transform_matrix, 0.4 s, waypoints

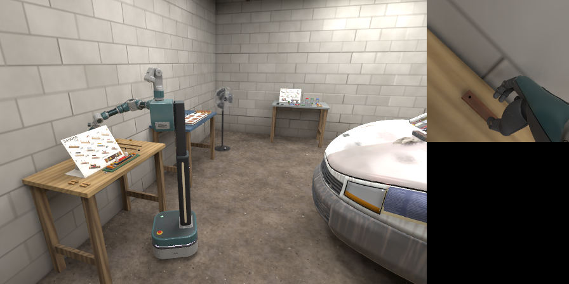R 689 -289 100, -12 4 -99, 95 -29 -13, 39, tips 15 20 125, 24 74 125, 6 74 125, -10 40 66, -21 39 60. Base. Camera -130 1754 768, -12 -94 -33, -99 13 0
matrix: 0.289 0.949 -0.124 0.689 0.957 -0.286 0.044 -0.289 0.006 -0.131 -0.991 0.100; gripper: 0.039; thumb: 0.015 0.020 0.125; index: 0.024 0.074 0.125; middle: 0.006 0.074 0.125; ring: -0.010 0.040 0.066; little: -0.021 0.039 0.060
base: 0.000 0.000 0.000

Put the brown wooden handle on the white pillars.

matrix: 0.454 0.884 -0.112 0.691 0.891 -0.450 0.060 -0.291 0.002 -0.127 -0.992 0.019; thumb: 0.015 0.021 0.125; index: 0.024 0.073 0.125; ring: -0.010 0.041 0.067
